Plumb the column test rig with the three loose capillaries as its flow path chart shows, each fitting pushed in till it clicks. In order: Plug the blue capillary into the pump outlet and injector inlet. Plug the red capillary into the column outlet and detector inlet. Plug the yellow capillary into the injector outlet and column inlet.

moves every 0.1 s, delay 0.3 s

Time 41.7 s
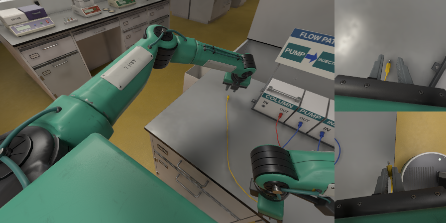C549 R574626269537591480453500412010e637545252 L585631404514591540594501466028e491551361

L499511495e505509499
L499511499e505511499
L499510500
L499506499
hold
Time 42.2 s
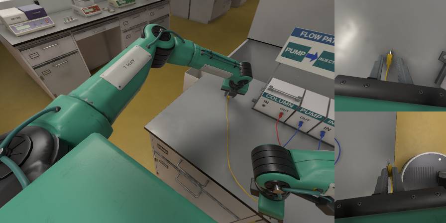C549 R574625269537591480453500412010e637544252 L584637400515591539593500463028e490552361

hold
L499498499500500500472
hold
L499499499
hold
hold
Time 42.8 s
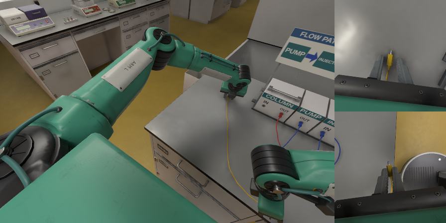C549 R574625269537591480453500412010e637544252 L584639400515591539593500463020e491553361

hold
R506499503500497500500 L499497498
R514499507500494500500 L499493496500501500500
R525499511501490500500 L499488494500502500500
R534498516501486500500 L498483492500503500500
R541498519500483500500e516489468 L498479488500504500500
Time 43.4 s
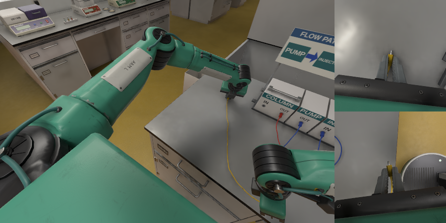C549 R577625271538591481457499410010e638544250 L584638399516591539593500463010e490552361

R545498522500481499500e514489468 L499477483500505500500
R545498523501481499500e513491467 L501478478500506500500
R545498522500481500500e511494468 L503481474500506500500
R545497522500480500500e510495468 L506485471500506500500
R545497523501480500500e509497469 L508489468499506500500
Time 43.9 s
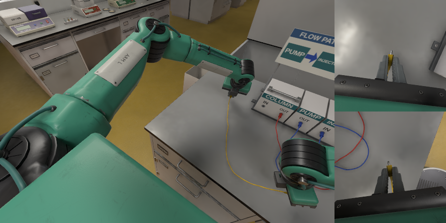C549 R597625281542591493483500401010e644540237 L584629393518591538590500456010e487547363

R545498523501481500500e506499474 L510494468499506500500
R545498523500481500500 L512496470500506500500
R544498522500480499500 L515499472500505500500
R544498523501480499500 L518501474500505500500
R544497523501481500500 L521503478500505500500e521506491
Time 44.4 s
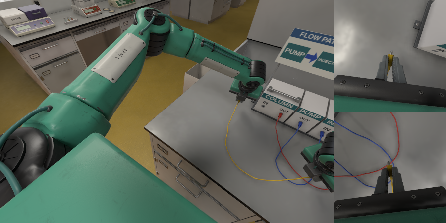C549 R622624293541591508518500402010e649537220 L588624378522591535584500446010e487541362

R544497523500481500500 L523503484500505500500e524505489
R542499523500481500500 L524504489500504500500
R539502524501481500500 L523505493500504499500
R535506526501483500500e500507508 L521505496500503499500
R529509528501484499500e499507515 L517504498500502500500
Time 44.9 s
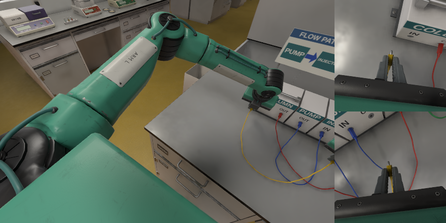C549 R649624307535591523555500416010e651539210 L601625366525591533579501438010e499543356

R520509523500488499500e498506519 L512502499500501500500
R511508515500492500500e499508513 L507501499
R503503507e499504509 L502500499
R500500502e499501506
R498498500500500499500e500503503
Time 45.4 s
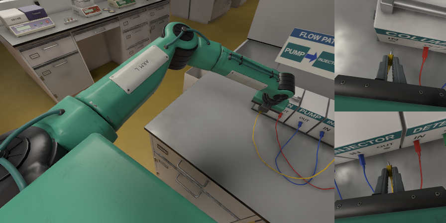C549 R663628318529591531573500432010e651541213 L609627365526591532577500436010e505547353

Re500503503
hold
hold
hold
hold
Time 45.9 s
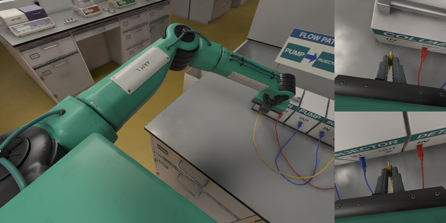C549 R664629319529590532575500433010e651543215 L610628365527591532577500436010e506548352

R498498500
L498498500
R498498500
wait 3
R504499502 L500500505
R508499504 L502500509
R508499505 L503500510
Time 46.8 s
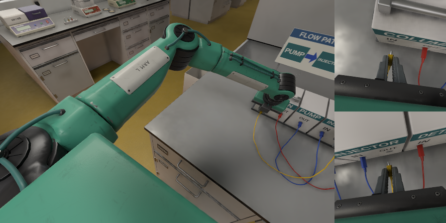C549 R664629319529590532574500433010e651542215 L609628365527591532577500436010e506547352

R507498505 L503499508
R505498506 L503498506
R505498506 L504498506
R505499507501500499500 L505499508501501499500
R508499510502500499500 L507500511502501498500
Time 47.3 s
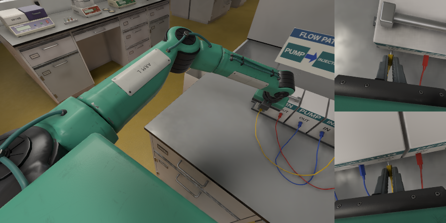C549 R668629322529590532574500433010e651543217 L611628369526591532577500436010e507550352

R509499512502500498500 L509500512502500498500
R510499512502500498500 L509500512502499498500
R510499512503500498500 L509500512503500497500
hold
hold
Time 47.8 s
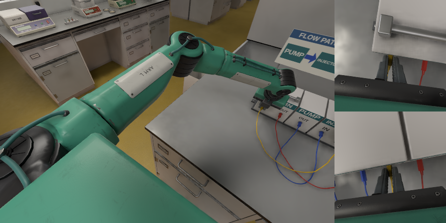C548 R671629326529590532575500434010e652545222 L615628373526591532576501436010e512552352

R504499505502501498500 L504500506501500498500e501496500
R500499501501500500518 L500500501499500499518
R499499500501500500500 L499500500
L499500500
hold
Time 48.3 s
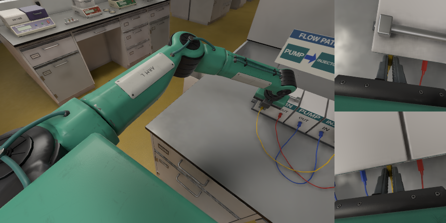C548 R671628325528591532575500434018e651544221 L614628372526591531576501435016e510551351

R498497499 L498498500
R497493497 L497494498
R495488495 L495488495
R491479491 L492479491
R488472486500500500503e500485489 L488472487500500500503
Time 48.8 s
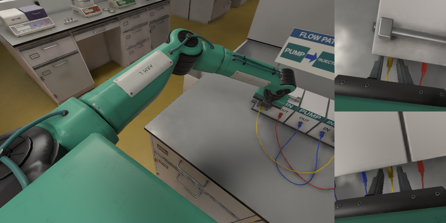C549 R670628324528590532575500433028e650544219 L613628371527591532576500435028e509550351

R481471480e500483482 L482471480
R476474474499500500504e501488476 L476474474e484475506
R476480472e501493475 L475480473e484478506
R478485474500500500500 L478485475500500500503e487484504
R483491481 L483491481
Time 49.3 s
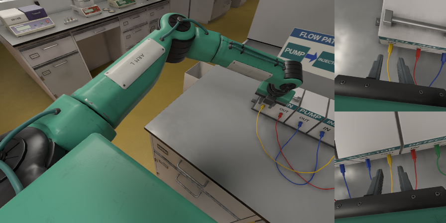C549 R663616317528590532575500433033e651537211 L607616364527591532576500435031e504542353

R489494489 L489494489
R494497495 L494498495
L497499498
hold
hold
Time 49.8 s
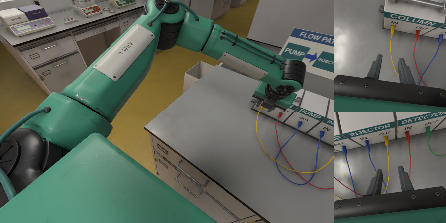C549 R655611307529590532575500433033e651535200 L599610354527591532576500435034e497533356

hold
hold
hold
hold
hold
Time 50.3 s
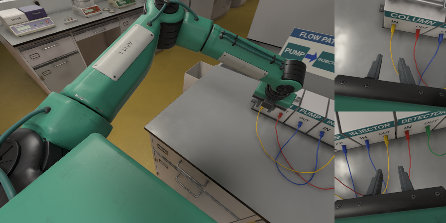C549 R655611307528590532575500433033e651535200 L599610354527591532576500435034e496533356

hold
hold
hold
hold
hold
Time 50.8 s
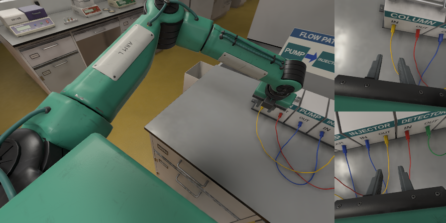C549 R655611307528590532575500433033e651535200 L599610354527591532576500435034e496533356

done
